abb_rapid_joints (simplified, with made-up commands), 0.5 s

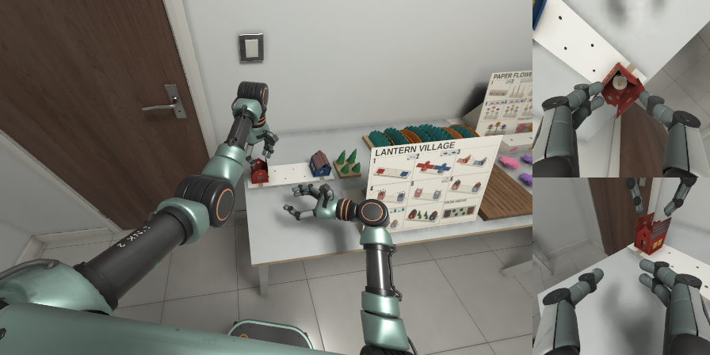R joints 2 -2 105 59 -78 25, 507 -29 103, 35 85 -39, 92 -38 0, 50, tips 0 -34 146, 12 33 146, -12 33 147. L joints 56 -13 51 -4 -108 -27, 650 100 136, -2 -5 -100, -80 61 -2, 49, tips 0 34 145, 12 -32 147, -12 -32 147. Torso joints 700. Base. Camera 131 9 657, 64 8 -77, 13 -99 0
T_ROB_R: MoveAbsJ [2.1,-2.0,105.2,59.1,-77.6,24.6], v10, fine, tool0;
T_ROB_R: g_MoveTo 50.0;
T_ROB_R: Set_thumb [0.0,-33.9,145.9];
T_ROB_R: Set_index [11.5,33.1,146.2];
T_ROB_R: Set_middle [-11.5,33.3,147.1];
T_ROB_L: MoveAbsJ [56.4,-13.3,51.3,-4.4,-108.5,-27.5], v10, fine, tool0;
T_ROB_L: g_MoveTo 49.2;
T_ROB_L: Set_thumb [0.0,33.9,145.4];
T_ROB_L: Set_index [11.5,-32.3,146.6];
T_ROB_L: Set_middle [-11.5,-32.3,146.5];
Set_torso [699.9];
Set_base [0.0,0.0,0.0];

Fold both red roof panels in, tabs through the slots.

T_ROB_R: g_MoveTo 49.7;
T_ROB_R: Set_index [11.5,33.2,146.2];
T_ROB_R: Set_middle [-11.5,33.2,147.2];
T_ROB_L: MoveAbsJ [58.8,-13.7,47.1,-7.0,-106.3,-61.2], v40, fine, tool0;
T_ROB_L: g_MoveTo 66.3;
T_ROB_L: Set_thumb [0.0,42.7,145.5];
T_ROB_L: Set_index [11.5,-41.4,146.6];
T_ROB_L: Set_middle [-11.5,-41.4,146.5];
Set_base [-0.2,-0.1,0.0];
